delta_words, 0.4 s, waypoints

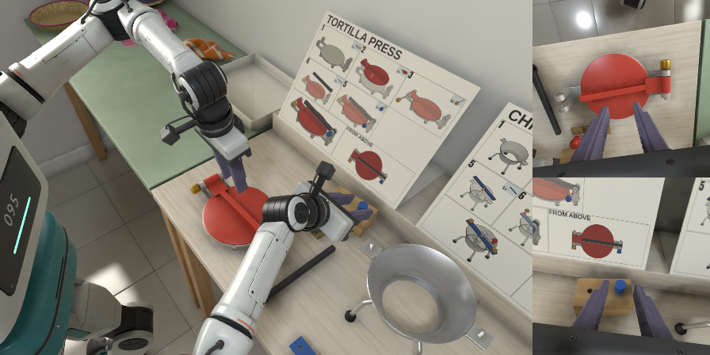R 198 654 503, 65 57 50, 61 0 -79, 43. L -70 603 539, 12 99 10, -61 0 79, 41. Base. Camera 742, 0 74 67, 100 0 0

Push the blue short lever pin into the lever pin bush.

R right 19 down 17 away 16 L right 0 B500500500
